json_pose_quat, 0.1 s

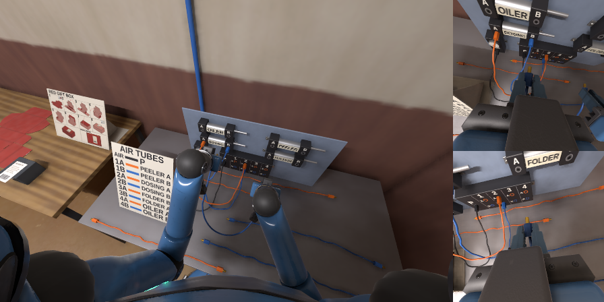R 442 -134 1000, 62 -17 -77, -26 -97 0, 16. L 494 66 1099, 62 -17 -77, -26 -97 0, 16. Base. Camera 105 4 1638, 62 3 -78, 4 -100 0
{"right": {"position": [0.442, -0.134, 1.000], "rotation": [0.044, 0.931, -0.124, 0.339], "gripper": 0.016}, "left": {"position": [0.494, 0.066, 1.099], "rotation": [0.045, 0.932, -0.123, 0.339], "gripper": 0.016}, "base": [0.000, 0.000, 0.000]}

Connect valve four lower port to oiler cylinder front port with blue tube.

{"right": {"position": [0.463, -0.136, 0.962], "rotation": [0.044, 0.931, -0.124, 0.340], "gripper": 0.000}, "left": {"position": [0.513, 0.058, 1.094], "rotation": [0.045, 0.931, -0.123, 0.339], "gripper": 0.000}}
